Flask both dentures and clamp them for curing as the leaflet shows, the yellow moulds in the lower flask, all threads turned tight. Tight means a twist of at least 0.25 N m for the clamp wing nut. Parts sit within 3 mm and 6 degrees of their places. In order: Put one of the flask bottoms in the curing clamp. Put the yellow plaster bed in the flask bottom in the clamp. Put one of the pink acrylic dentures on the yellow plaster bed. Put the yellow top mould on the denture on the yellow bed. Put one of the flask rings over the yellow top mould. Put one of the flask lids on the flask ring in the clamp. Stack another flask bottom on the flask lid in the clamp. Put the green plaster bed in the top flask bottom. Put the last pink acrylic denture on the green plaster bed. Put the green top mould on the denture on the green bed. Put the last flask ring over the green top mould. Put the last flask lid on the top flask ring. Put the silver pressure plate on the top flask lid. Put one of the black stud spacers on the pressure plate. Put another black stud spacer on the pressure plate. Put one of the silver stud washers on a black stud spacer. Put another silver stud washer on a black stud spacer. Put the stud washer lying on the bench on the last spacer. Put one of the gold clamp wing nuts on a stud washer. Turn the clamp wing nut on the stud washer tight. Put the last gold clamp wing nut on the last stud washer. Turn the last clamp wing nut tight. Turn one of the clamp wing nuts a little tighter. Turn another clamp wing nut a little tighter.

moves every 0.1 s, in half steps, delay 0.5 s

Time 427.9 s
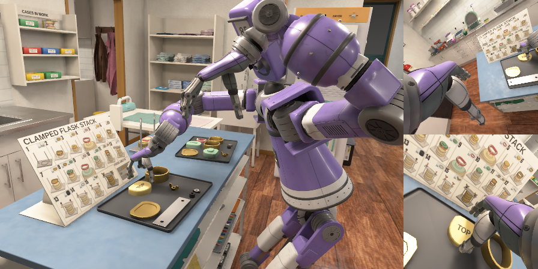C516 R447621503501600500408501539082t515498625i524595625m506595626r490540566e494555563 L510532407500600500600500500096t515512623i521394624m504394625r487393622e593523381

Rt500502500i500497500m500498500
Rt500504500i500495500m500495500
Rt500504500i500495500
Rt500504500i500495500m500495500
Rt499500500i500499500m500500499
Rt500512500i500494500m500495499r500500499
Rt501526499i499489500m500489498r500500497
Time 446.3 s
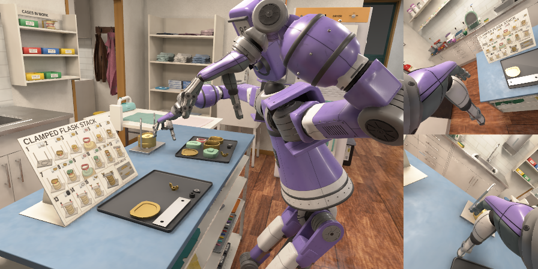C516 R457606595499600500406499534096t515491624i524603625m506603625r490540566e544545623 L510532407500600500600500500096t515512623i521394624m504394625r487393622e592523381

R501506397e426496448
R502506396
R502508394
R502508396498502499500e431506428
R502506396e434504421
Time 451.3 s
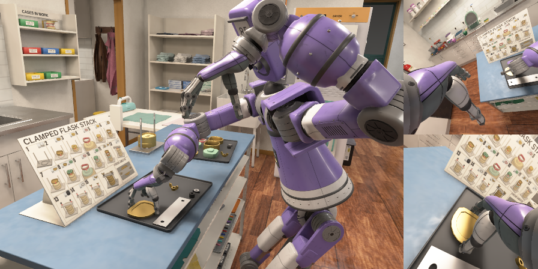C516 R458629466500600500408500539088t515496624i524599625m506599625r490540566e499571529 L510532407500600500600500500096t515512623i521394624m504394625r487393622e592523381

Ri499482502r500500497
hold
Rr500500497
hold
R501492498
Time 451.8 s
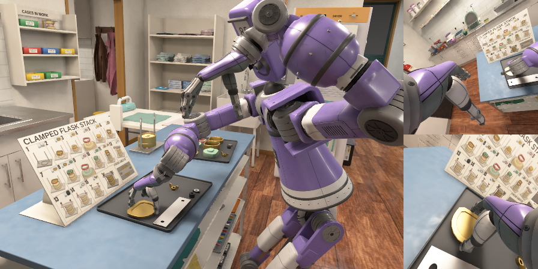C516 R458629466500600500408500539084t515500625i524599625m506599625r490540563e499571529 L510532407500600500600500500096t515512623i521394624m504394625r487393622e592523381

R501482498r500501498
R498462499
R499448504
R500440517r500501499
R500446534
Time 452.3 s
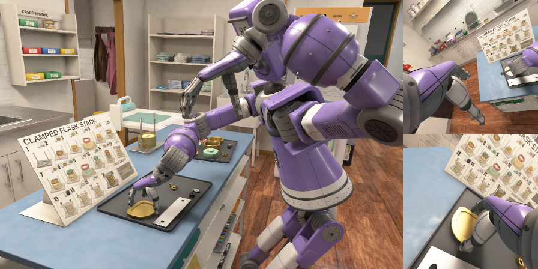C516 R458629466500600500408500539084t515500625i524599626m506598625r490540559e499571529 L510532407500600500600500500096t515512623i521394624m504394625r487393622e592523381

R498464566e484484569
R500482594r499501499e487492596
R499488609500498500500e495496607
R499490607e502494606
R499490609e510492607
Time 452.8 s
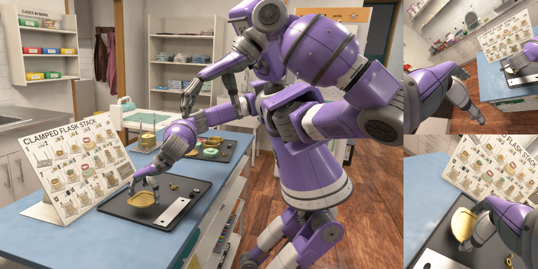C516 R458617469500600500408500539084t516500625i524598626m506598625r490542556e497567534 L510532407500600500600500500096t515512623i521394624m504394625r487393622e592523381

R499490607503498499500e516490603
R498488606e525486602
R499490607e533486598
R499488609500500500500e540484597
R499490607e547484595
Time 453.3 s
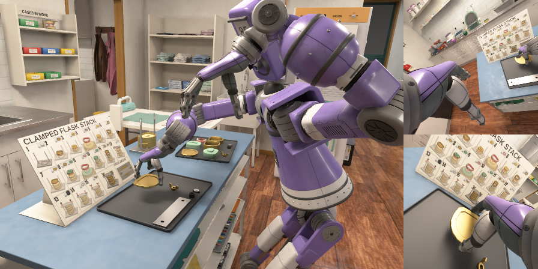C516 R458614497500600499407500538084t516500625i524598626m506598625r489543556e496565562 L510532407500600500600500500096t515512623i521394624m504394625r487393622e592523381

R500490605500498500500e552482587
R499488609e559480585
R499488609e564480578
R499488607e567480571
R500488605500498500500e569480561
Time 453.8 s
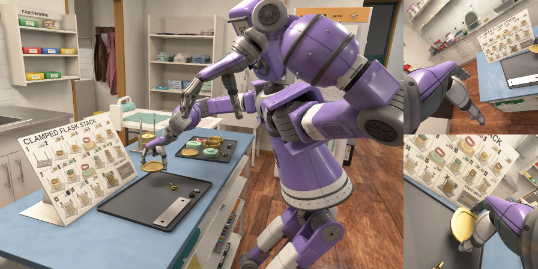C516 R457612527500600500407500537084t516500625i524598626m506598625r489543556e506562590 L510532407500600500600500500096t515512623i521394624m504394625r487393622e592523381

R499490607e571480555
R499490609e571478549
R499490609e568480541
R499488607500498500500e564482533
R500488605e560484527
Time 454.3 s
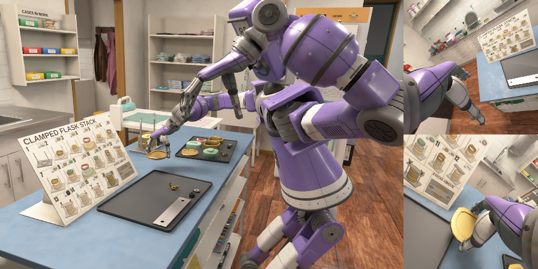C516 R457610557500600500406500535084t516500625i524598626m506598625r489543556e524557610 L510532407500600500600500500096t515512623i521394624m504394625r487393622e592523381

R499488609e557482524
R498490606
R486488604502498501500
R473488603
R456492592
